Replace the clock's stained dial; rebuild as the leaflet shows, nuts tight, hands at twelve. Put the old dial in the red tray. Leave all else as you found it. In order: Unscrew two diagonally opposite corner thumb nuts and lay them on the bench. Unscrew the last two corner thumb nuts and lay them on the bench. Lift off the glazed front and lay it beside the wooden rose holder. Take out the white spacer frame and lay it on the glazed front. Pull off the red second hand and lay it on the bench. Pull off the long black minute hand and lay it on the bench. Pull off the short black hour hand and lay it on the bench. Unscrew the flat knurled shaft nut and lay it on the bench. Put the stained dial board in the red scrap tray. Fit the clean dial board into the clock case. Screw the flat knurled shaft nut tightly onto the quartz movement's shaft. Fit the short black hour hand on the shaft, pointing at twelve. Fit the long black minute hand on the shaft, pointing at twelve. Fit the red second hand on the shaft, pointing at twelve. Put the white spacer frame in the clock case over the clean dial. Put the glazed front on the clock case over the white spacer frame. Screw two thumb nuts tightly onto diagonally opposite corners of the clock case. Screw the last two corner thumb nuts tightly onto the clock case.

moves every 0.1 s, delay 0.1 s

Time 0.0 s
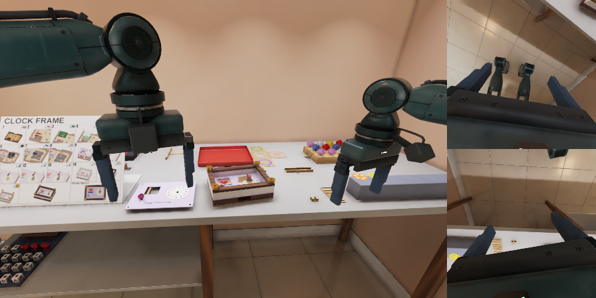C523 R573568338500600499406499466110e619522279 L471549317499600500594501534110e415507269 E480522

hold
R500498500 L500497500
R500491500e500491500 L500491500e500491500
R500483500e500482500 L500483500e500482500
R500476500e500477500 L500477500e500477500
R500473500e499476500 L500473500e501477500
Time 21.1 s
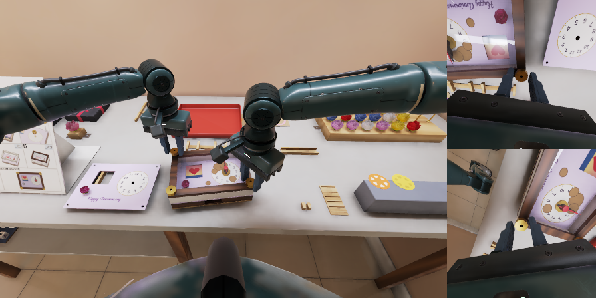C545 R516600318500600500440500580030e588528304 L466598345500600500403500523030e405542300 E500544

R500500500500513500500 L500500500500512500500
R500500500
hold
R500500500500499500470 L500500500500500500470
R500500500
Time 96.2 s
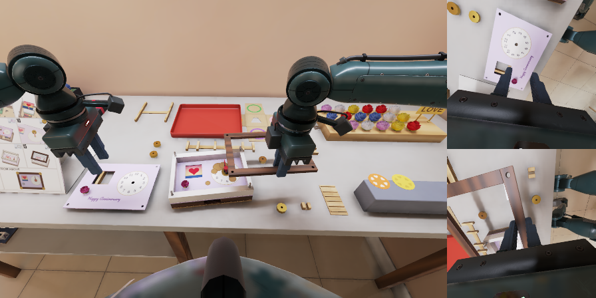C545 R538590321500600500509500400017e607528292 L430585321500600500512500401036e375541270 E500544

R555500507500502500500
R555499508
R555500508500501499500
R555500508500502499500
R555500507500502499500
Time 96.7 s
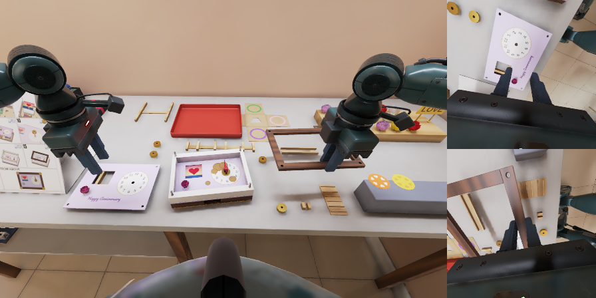C545 R567590326500600500506500400017e623531275 L430585321500600500512500401036e375541270 E500544

R555499507501502500500e515504473
R555499507501502500500e512503476
R555499508500502500500e510504479
R555500507500502500500e508506482
R555500507e506503485
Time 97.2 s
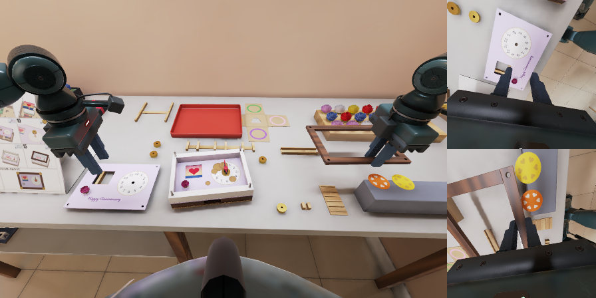C545 R594590330499600500503500400017e629533264 L430585321500600500512500401036e375541270 E500544

R555500507501502499500
R555499508
R555500508500502499500
R553502507
R542517506
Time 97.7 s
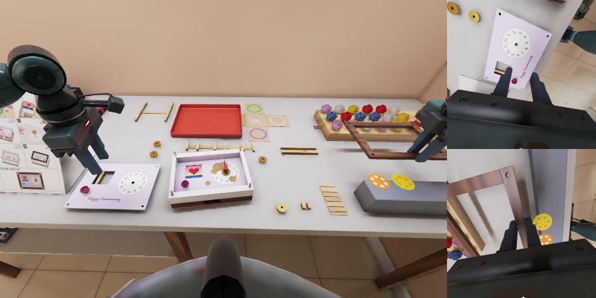C545 R624590334500600500499500400017e631535259 L430585321500600500512500401036e375541270 E500544

R529533505501501499500
R514543503
R504544501
R499535501
R499524501e499503505
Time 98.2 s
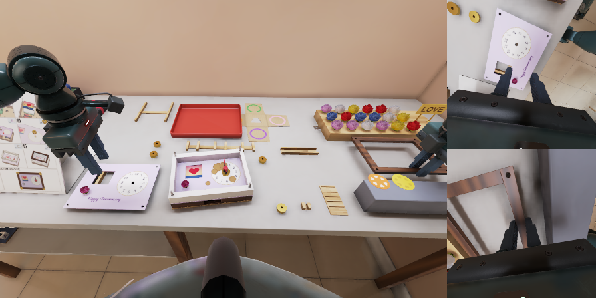C545 R634610336501600500498500400017e630540262 L430585321500600500512500401036e375541270 E500544

R499515500e499501504
R500510500e500501503
R500505500
R499501500500500500512
hold
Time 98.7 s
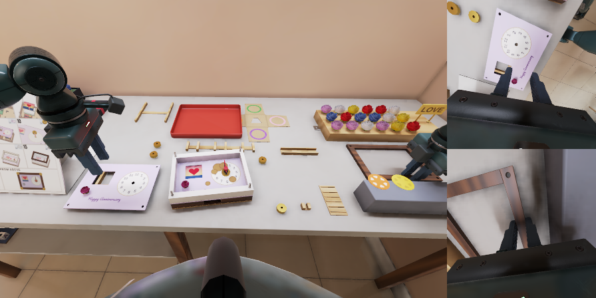C545 R634616336501600500498500400021e630541263 L430586321500600500512500401036e375541270 E500544

hold
hold
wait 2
R500486500
R500471500
R496458499
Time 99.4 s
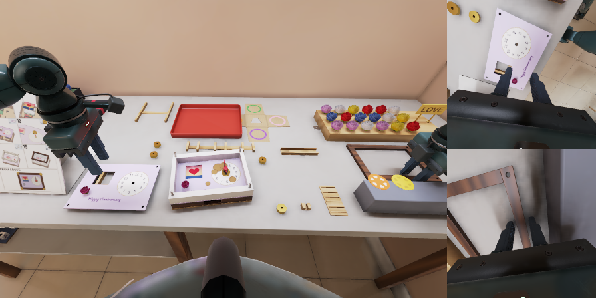C545 R634614336501600500498500400029e630540262 L430586321500600500512500401036e375541270 E500544

R490454498
R473466496500499501500
R456483494
R447494493499498500500e500496498
R444498493e498494504
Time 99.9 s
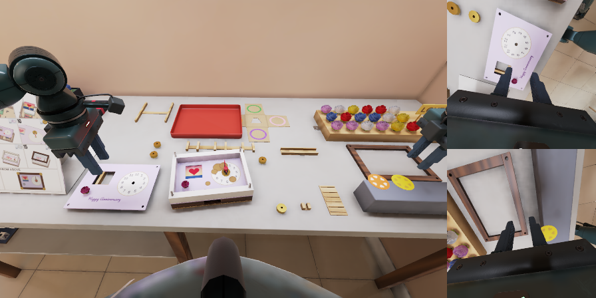C545 R623596334500600501499501400029e631537259 L430586321500600500512500401036e375541270 E500544

R443501493500498500500
R444501493
R444501492500498501500
R444500492499498501500
R444500493
